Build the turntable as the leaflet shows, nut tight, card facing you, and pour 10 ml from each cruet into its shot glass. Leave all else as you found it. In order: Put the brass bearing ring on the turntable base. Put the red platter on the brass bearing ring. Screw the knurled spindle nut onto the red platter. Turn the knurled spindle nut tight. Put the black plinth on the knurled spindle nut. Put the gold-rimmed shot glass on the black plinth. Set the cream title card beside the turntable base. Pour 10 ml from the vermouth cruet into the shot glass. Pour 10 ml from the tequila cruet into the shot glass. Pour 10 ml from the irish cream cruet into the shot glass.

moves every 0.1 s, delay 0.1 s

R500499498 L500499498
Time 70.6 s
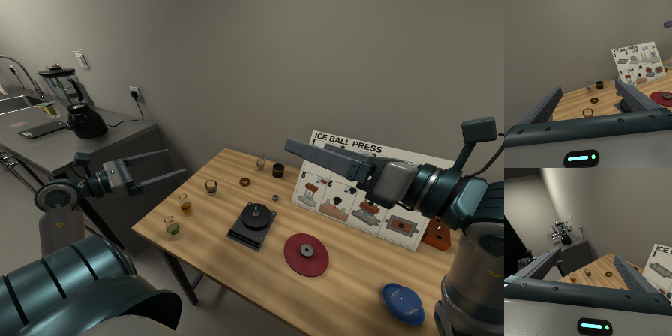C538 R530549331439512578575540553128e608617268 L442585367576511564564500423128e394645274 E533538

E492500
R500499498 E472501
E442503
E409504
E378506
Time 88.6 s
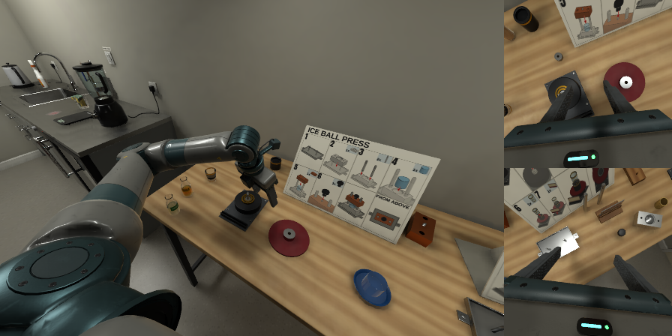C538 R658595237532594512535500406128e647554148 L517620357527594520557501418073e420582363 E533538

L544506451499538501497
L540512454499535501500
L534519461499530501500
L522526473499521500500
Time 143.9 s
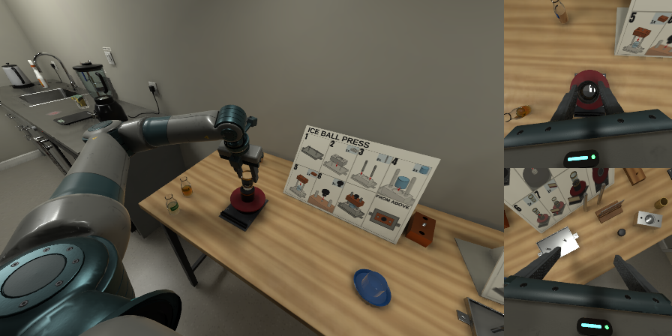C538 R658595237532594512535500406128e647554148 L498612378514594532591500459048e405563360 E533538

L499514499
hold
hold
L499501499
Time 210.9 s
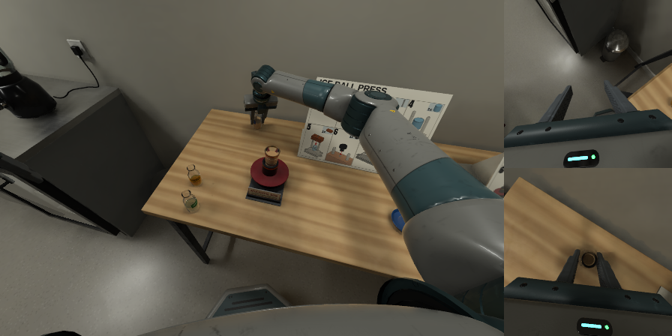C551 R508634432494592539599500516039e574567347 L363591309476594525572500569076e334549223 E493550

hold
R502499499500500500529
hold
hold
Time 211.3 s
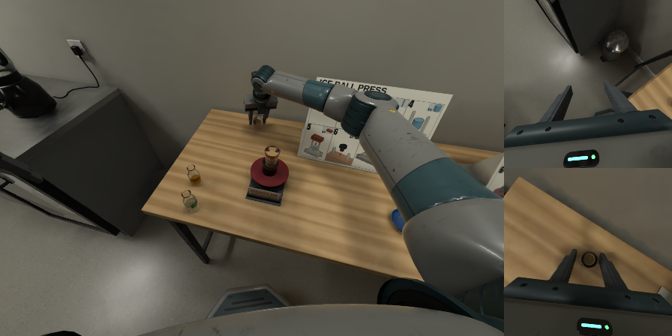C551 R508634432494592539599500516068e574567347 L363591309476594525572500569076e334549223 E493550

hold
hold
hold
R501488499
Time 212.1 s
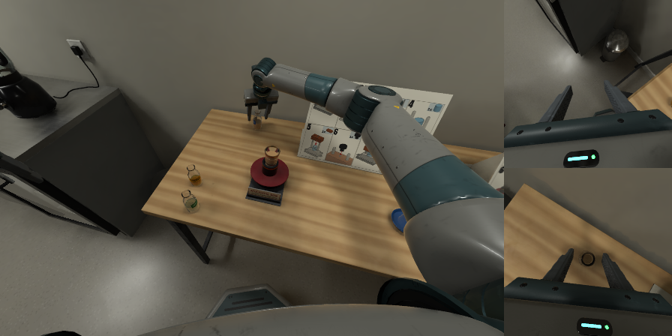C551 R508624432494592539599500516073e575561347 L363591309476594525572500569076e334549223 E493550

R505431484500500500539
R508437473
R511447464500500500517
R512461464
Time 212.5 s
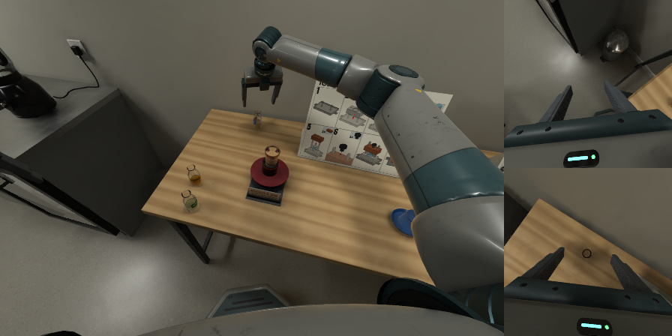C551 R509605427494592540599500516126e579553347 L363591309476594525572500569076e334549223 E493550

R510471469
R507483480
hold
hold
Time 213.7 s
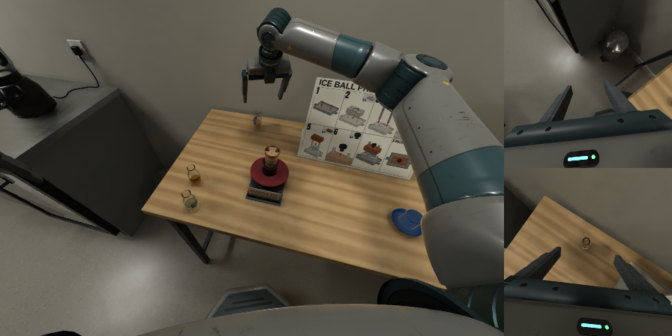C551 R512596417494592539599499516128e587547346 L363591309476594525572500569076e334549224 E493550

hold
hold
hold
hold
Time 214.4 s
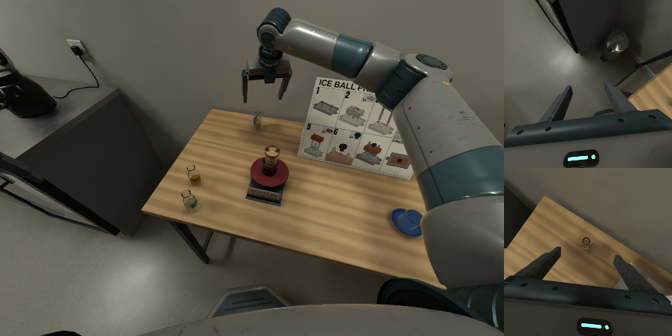C551 R512596417494592539599499516128e587547346 L363591309476594525572500569076e334549223 E493550

done
